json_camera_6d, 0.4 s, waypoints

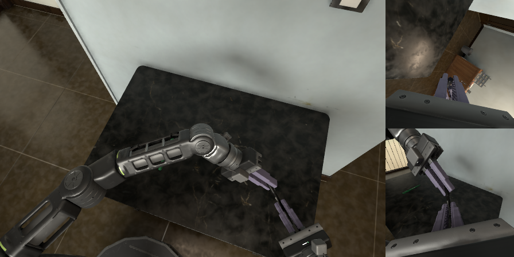R 255 223 759, -21 -55 81, 87 -48 -10, 9. L 227 163 783, 78 51 35, 59 -44 -67, 13. Camera 1010, -4 -44 -90
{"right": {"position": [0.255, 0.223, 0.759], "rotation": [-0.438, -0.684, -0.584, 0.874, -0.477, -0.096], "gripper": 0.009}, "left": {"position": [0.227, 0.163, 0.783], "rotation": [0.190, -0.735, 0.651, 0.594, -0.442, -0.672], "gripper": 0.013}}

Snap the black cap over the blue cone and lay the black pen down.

{"right": {"position": [0.255, 0.223, 0.759], "rotation": [-0.444, -0.675, -0.590, 0.868, -0.486, -0.098], "gripper": 0.000}, "left": {"position": [0.235, 0.176, 0.781], "rotation": [0.190, -0.735, 0.651, 0.594, -0.442, -0.672], "gripper": 0.000}}
